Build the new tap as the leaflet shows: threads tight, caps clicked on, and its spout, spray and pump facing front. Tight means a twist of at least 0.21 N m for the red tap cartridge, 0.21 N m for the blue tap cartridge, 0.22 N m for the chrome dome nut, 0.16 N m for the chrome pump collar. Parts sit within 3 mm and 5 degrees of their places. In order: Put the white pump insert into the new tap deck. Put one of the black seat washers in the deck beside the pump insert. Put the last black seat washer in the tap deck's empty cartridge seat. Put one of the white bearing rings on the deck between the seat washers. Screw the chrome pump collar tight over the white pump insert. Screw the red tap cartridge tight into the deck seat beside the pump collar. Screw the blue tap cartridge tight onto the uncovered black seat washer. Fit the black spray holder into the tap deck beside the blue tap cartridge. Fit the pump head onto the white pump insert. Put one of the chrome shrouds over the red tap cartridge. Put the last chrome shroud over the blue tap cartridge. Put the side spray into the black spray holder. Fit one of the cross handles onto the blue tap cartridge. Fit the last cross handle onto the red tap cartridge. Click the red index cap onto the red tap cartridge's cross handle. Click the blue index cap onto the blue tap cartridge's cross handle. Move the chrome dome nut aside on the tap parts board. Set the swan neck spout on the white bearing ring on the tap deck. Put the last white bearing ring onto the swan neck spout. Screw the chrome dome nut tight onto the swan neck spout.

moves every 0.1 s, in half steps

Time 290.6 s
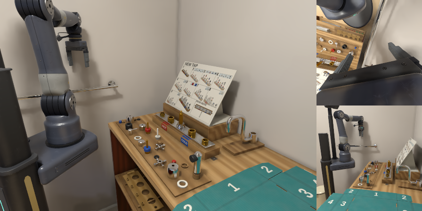C519 R391539521500600500410500544110e396475437

R502500500
B499499496
B498495486
B496491473
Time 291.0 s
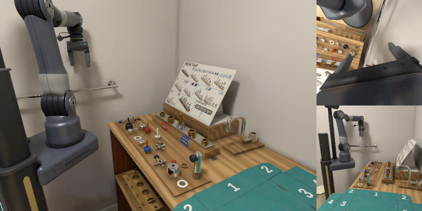C519 R394539520500600500412500547110e396475436

B493486461
B491483450
R502498496 B489480440
B488478433
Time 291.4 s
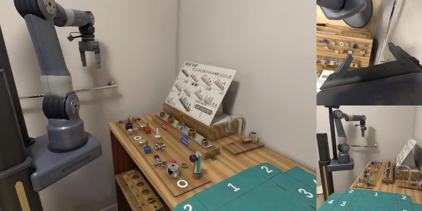C519 R414539511500600500420500561110e401475428

B487476429
B487476428
B487476428
B488477430
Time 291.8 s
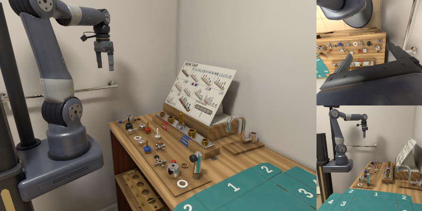C519 R437539493500600500436500577110e406475415

B489479436
B490482445
B492485455
B494489467
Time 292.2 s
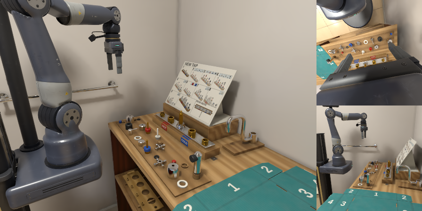C519 R450539478500600500448500585110e408475405

B497493480
hold
hold
hold
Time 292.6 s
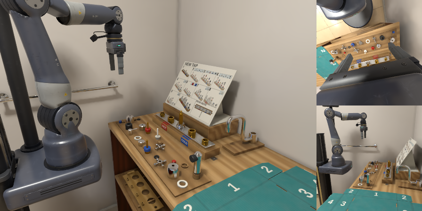C519 R453539475500600500451500587110e409475402

hold
hold
R518500501500500500460
R536506503500500500460
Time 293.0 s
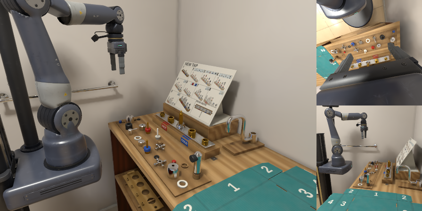C519 R455539475500600500451500587103e409475403

R550532504500500500460
R558560504500500500460
R560574504500500500460
R559576506500500500460
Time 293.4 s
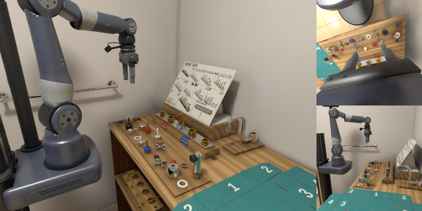C519 R468552476499600500451500587067e414474411

R557578506500500498460
R556580504502500498460
R552580504
R548578504
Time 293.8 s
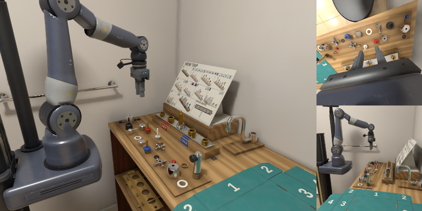C519 R480570478500600500451500587031e424476421

R538572503
R528560500500498500500
R516546501
R510536499
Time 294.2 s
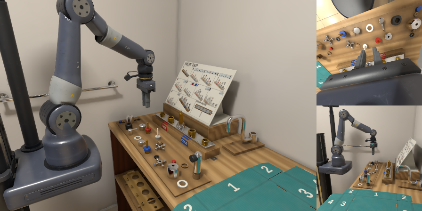C519 R485583478500600500450500587022e433478428

R504518498
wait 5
R500498498
hold
R500498498
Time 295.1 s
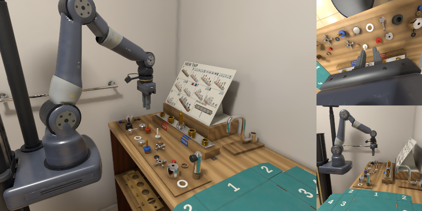C519 R485584478500600500450500587022e434479429

hold
hold
R516502495
R531512492
R545542489
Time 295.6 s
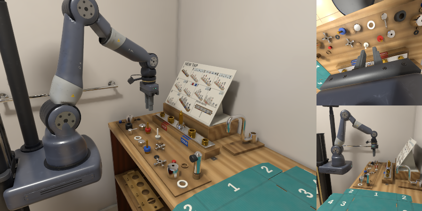C519 R490586477500600500450499587022e436479430

R551572488
R545582489
R529574492
R516560495
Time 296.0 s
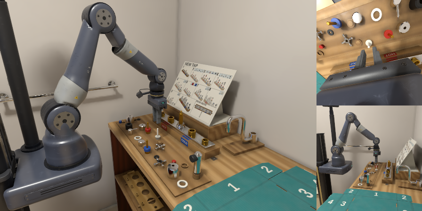C519 R499604475499600500450499587022e448486437

R506544498
R500522498
hold
hold
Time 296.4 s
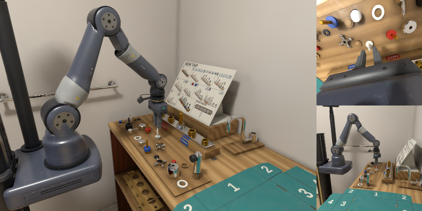C519 R499608475500600500450500587022e452488439

hold
R500520498
R500542498
R500546500
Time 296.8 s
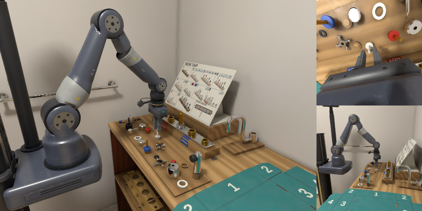C519 R499613475500600500450500587022e454490441

R498536500
R498526498
R500516498
R500508498
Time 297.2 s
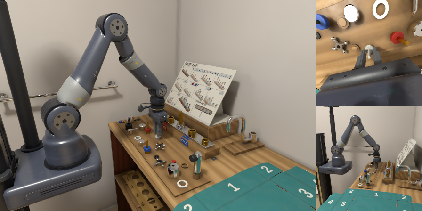C519 R499619475500600500450500587022e458493444

hold
hold
hold
R498498498500500500485
hold
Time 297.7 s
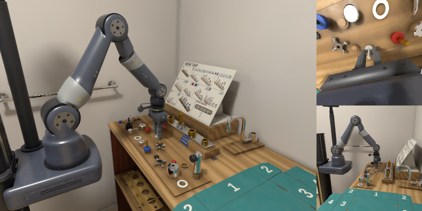C519 R499619475500600500450500587017e458493444

hold
hold
R500486504500500500497
R503462512
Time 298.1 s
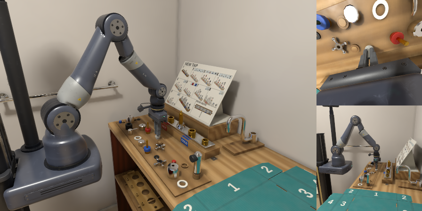C519 R499618475500600500450500587007e457493443

R504446532
R507444562
R510450585
R511458597
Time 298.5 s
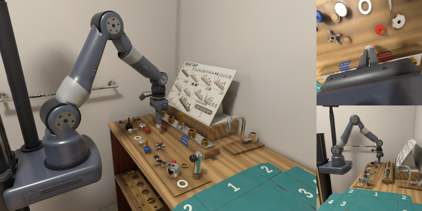C519 R501607488500600500450500587007e453491446

R511466597
R511470599
R511474599
R511478601
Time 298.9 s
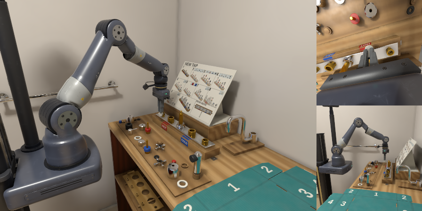C519 R503600510500600500450500587007e455498456

R511488593
R510500581
R506512558
R502526530
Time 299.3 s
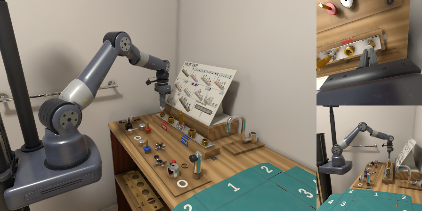C519 R505600528500600500450500587007e457508467

R501524510
R500510500
hold
R500498496
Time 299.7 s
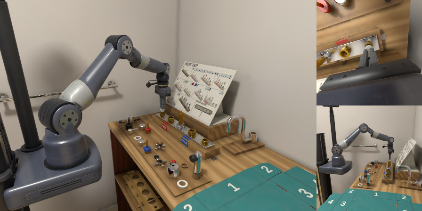C519 R506604530500600500450500587007e458511468

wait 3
R500496496
hold
hold
R498498496
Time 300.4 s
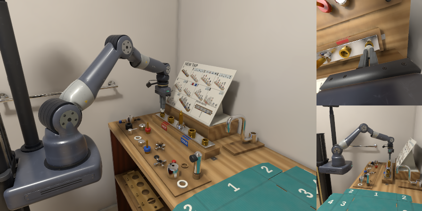C519 R506603530500600500450500587007e458511468

hold
hold
R500500496
R498502496
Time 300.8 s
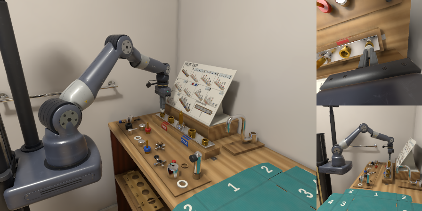C519 R506604530500600500450500587007e458510468

R498506498
R498508498
R500508498
R500508498
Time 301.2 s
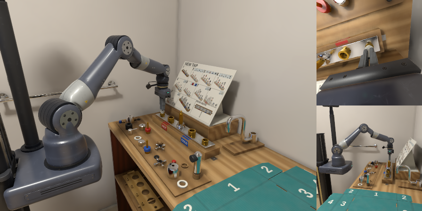C519 R505606530500600500450500587007e458511468

R500508498
R500508496
R500508496
R498508498
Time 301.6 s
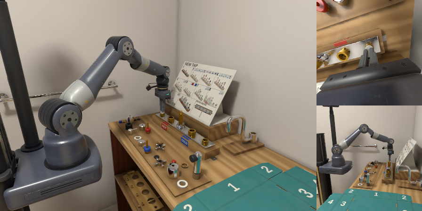C519 R506608530500600500450500587007e459512469

R498504498
hold
hold
R500500496500500500529
hold
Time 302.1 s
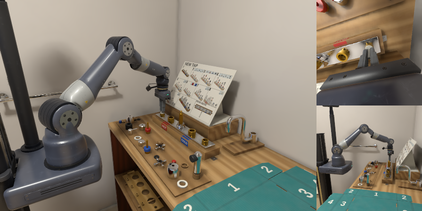C519 R505608530500600500450500587009e459512469

hold
hold
hold
hold
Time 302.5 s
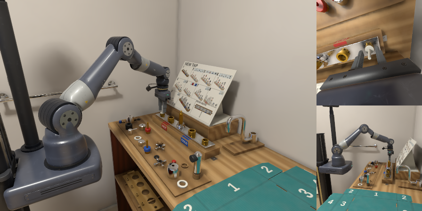C519 R506609530500600500450500587036e459512469

R498484498
R496458498
R482438501
R462430505
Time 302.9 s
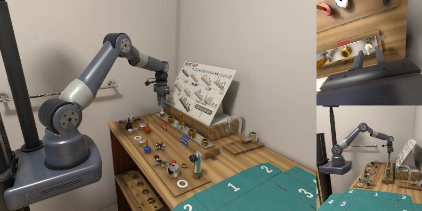C519 R503599530500600500450500587036e457509467

R438450507
R417486510
R407518513
R413536512
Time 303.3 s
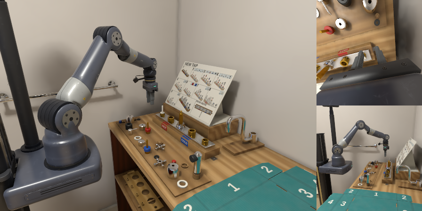C519 R485598533500600500450500587036e448502467

R419548512
R423558512
R438560507
R458560503
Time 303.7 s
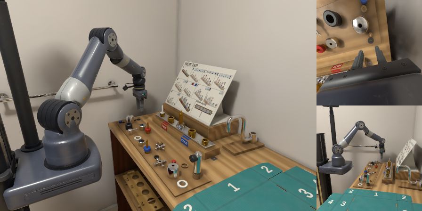C519 R471609536500600500450500587036e441503471

R476554502
R488542501
R496526498
R500510498
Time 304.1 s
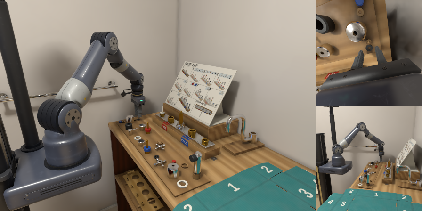C519 R468619536500600500450500587036e441507475

hold
hold
hold
R500514496
R500526496
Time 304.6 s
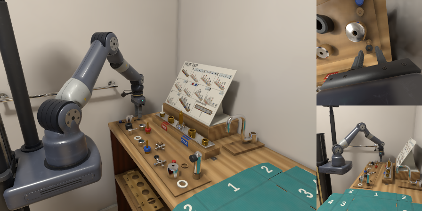C519 R468621536500600500450500587036e442508476

R500526498
R500516498
R500508498
hold
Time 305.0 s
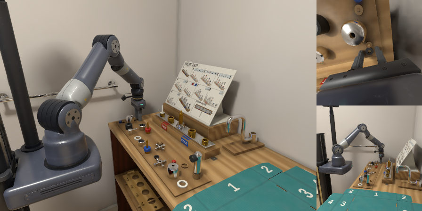C519 R468625536500600500450500587036e442510477

hold
R500498498500500500486
hold
hold
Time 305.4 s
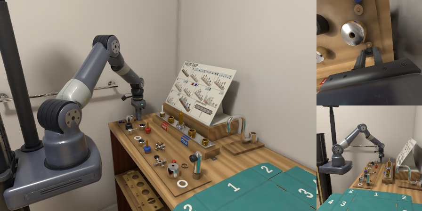C519 R468625536500600500450500587024e442510477

hold
R500492498
R508472493
R519450487
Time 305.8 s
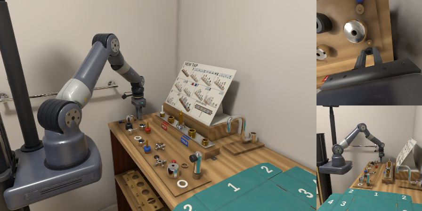C519 R468623536500600500450500587023e442509476

R544442473
R569444461
R585452452
R587460450
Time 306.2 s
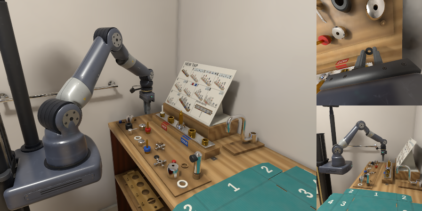C519 R482611528500600500450500587023e447503468

R589464449
R589468449
R591472449
R591478449
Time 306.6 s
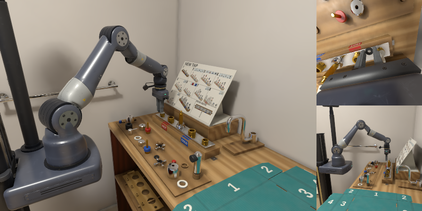C519 R502604518499600500450500587023e455502461

R581492452
R567504461
R542520475
R519528489
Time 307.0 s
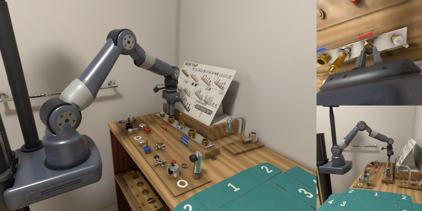C519 R517606509499600500450500587023e463505458

R506520496
hold
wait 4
R498498498
R498500498
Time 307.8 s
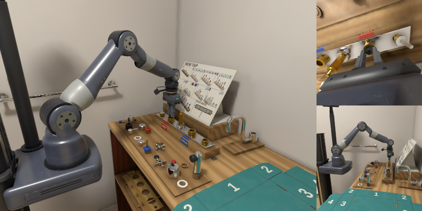C519 R517608509500600500450500587023e464507458

R498504498
R498506498
R498506498
R500506498
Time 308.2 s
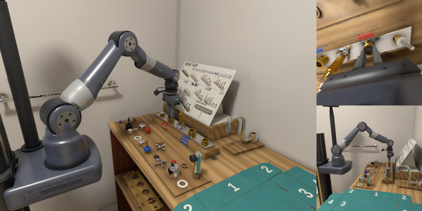C519 R517609509500600500450500587023e464507459

R500504498
hold
hold
R498498498500500500510
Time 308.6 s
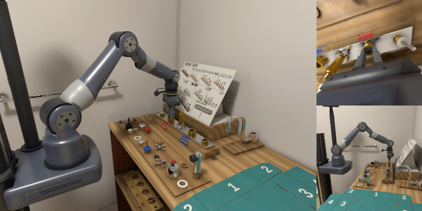C519 R517610509500600500450500587023e465507459

hold
hold
hold
R500496494
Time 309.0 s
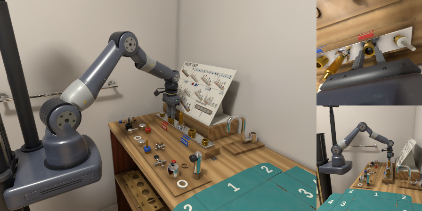C519 R517610509500600500450500587033e465507459

R495480482
R492462467502498500500
R483466439502492500500
R478482413500486500500
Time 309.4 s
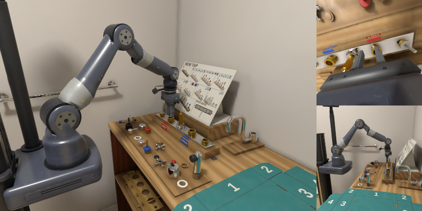C519 R515604499500600501446499584033e462501453

R475494404500482500500
R477502401500480500500
R475508400500478500500
R474510398498476500500
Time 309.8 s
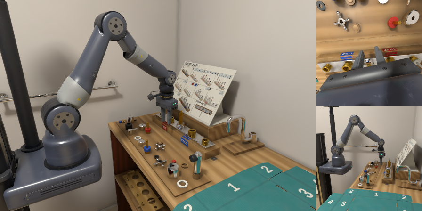C519 R509605478500600501433499575033e457492442

R475510402498476500500
R475510402500476500500
R475510402500476500500
R475512402498478500500
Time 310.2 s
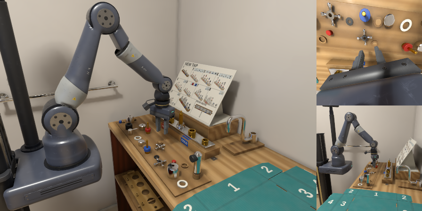C519 R504608456500600501421500561033e453486431

R475518404498480500500
R475524408500482500500
R480528421500488500500
R483534439498492500500
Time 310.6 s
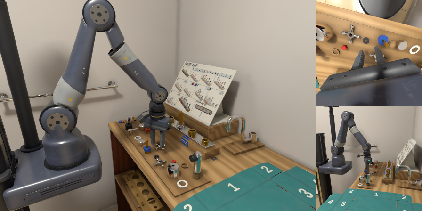C519 R499614437500600501414500552033e453484423

R491536463
R497532484
R498520494
hold
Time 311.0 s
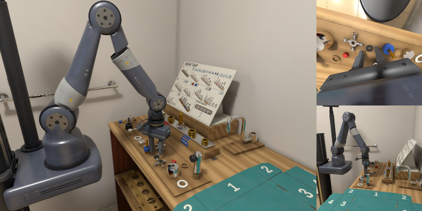C519 R498619434500600500414500551033e458487423

hold
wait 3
R500500502
hold
R500500502
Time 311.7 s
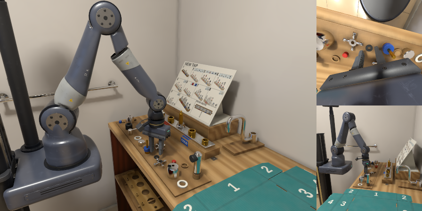C519 R498619434500600500414500551033e458487423

hold
hold
R500514498
R500528498
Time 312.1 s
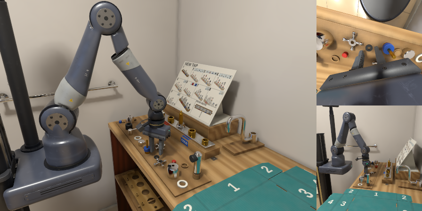C519 R498621434500600500414500551033e459487423

R498526498
R498516498
R498508498
hold
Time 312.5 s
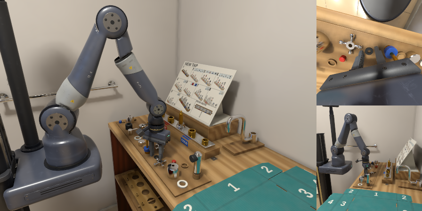C519 R498625434500600500414500551033e462490424

R500500500
hold
R500500500500500500489
hold
hold
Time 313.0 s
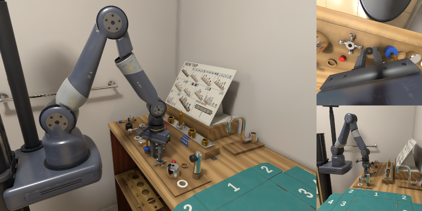C519 R498625434500600500414500551023e463490424

hold
R500498498500500500497
hold
R500494500502500498496
R504474504502500498508
R515452511500500500500
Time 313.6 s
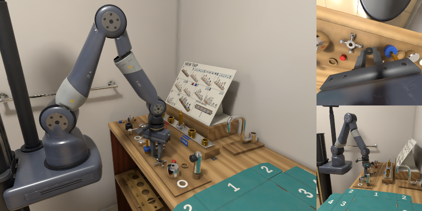C519 R498624434500600500414500551023e460489424

R538442529
R560446548500502500500
R572454559500506500500
R577460561500506500500
